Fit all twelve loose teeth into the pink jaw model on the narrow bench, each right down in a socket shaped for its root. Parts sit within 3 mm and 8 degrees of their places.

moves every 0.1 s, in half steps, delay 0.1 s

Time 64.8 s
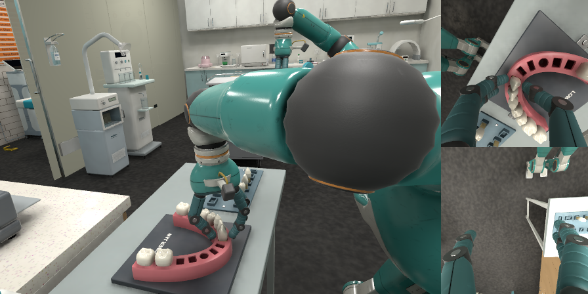C520 R553536500500600500471500404126t500425646i512574647m488574647e613510532 L497584364505600500404504473032t500522645i512481647m488465647e524515295

L508444530500504500500m500503500
L519462567500508500500m500505500
L523484593501510503500m500507500
L524496604501512503500m500507500
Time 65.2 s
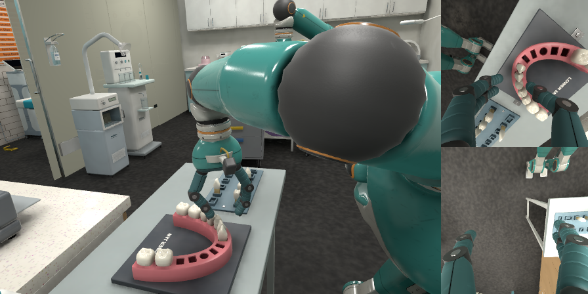C520 R554536500500600500471500404126t500425646i512574647m488574647e613510532 L500574371505600500403504476041t500528645i512473647m488466647e522510300

L528500605501512503500m500505500e462474595
L528500605501512503500
L528500605501510504500
L528502605501510503500
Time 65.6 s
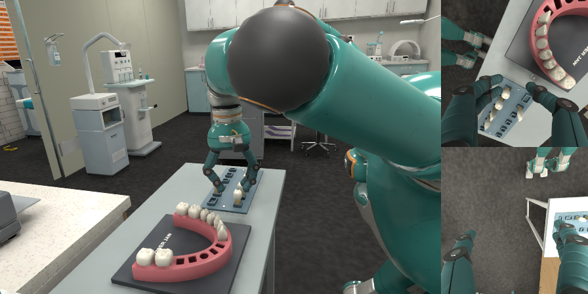C520 R553536500500600500471500404126t500425646i512574647m488574647e613510532 L506574396502600500401502486038t500528645i512473647m488473647e512504325

L526502605501512503500
L527504603501512503500e492492600
L524510589501510503500e498494587
L518518569501506503500
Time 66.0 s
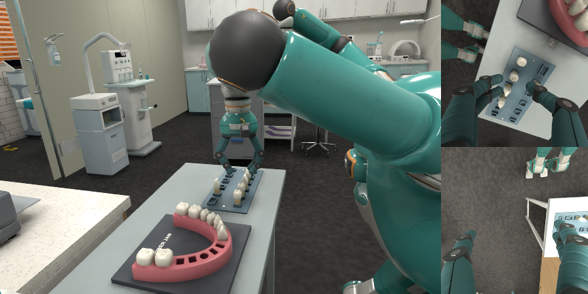C520 R553536500500600500471500404126t500425646i512574647m488574647e613510532 L511575416500600500400500493038t500528645i512473647m488473647e510503342

L510518541
L503510516502502501500
hold
hold
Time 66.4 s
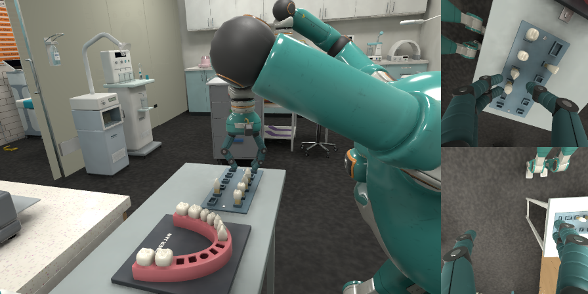C520 R553536500500600500471500404126t500425646i512574647m488574647e613510532 L514578426499600500400499496038t500528645i512473647m488473647e509504353

L501502498i500502499m500501500
L501522498t500496500i500506499m500505500
L501542498i500506500
L501546498t500496500m500505500
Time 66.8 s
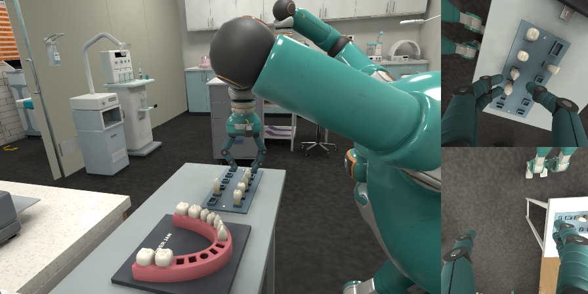C520 R553536500500600500471500404126t500425646i512574647m488574647e613510532 L514581426499600500400499496034t500526645i512476646m488475647e508506353

L499536497t500499500i500501500m500501500
L500520500501500498500t500495499i500503499m500504499
Lt500499500i500501500m500501500
L500500500500500500500t500497499i500504499m500503499
